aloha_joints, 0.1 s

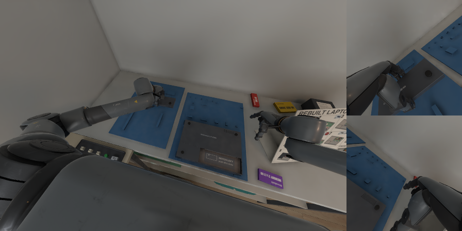R joints 85 101 -124 135 20 -36 91, 479 -299 142, 0 0 -100, 100 -1 0, 71, tips 17 -13 121, 29 105 124, 6 44 74, -13 40 66. L joints 20 60 -43 116 25 -61 58, 558 233 88, 0 0 -100, -100 2 0, 66, tips 18 -9 124, 28 -91 126, 6 -91 124, -17 -92 121. Torso joints 720. Base. Head 15 57. Camera 118 19 642, 53 15 -84, 27 -96 0
[0.345, 1.055, -0.759, 2.025, 0.445, -1.070, 1.008, 0.68, 0.018, -0.009, 0.124, 0.028, -0.091, 0.126, 0.006, -0.091, 0.124, -0.017, -0.092, 0.121, 1.486, 1.771, -2.168, 2.349, 0.342, -0.635, 1.591, 0.74, 0.017, -0.013, 0.121, 0.029, 0.105, 0.124, 0.006, 0.044, 0.074, -0.013, 0.040, 0.066, 0.720, 0.000, 0.000, 0.000, 0.270, 0.990]

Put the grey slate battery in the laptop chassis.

[0.340, 0.997, -0.808, 2.116, 0.359, -1.182, 1.088, 0.53, 0.020, -0.032, 0.121, 0.027, -0.077, 0.126, 0.006, -0.084, 0.124, -0.017, -0.089, 0.122, 1.488, 1.775, -2.168, 2.352, 0.343, -0.636, 1.588, 0.74, 0.017, -0.013, 0.121, 0.029, 0.104, 0.124, 0.006, 0.044, 0.075, -0.014, 0.041, 0.066, 0.719, 0.000, 0.000, 0.000, 0.272, 0.990]
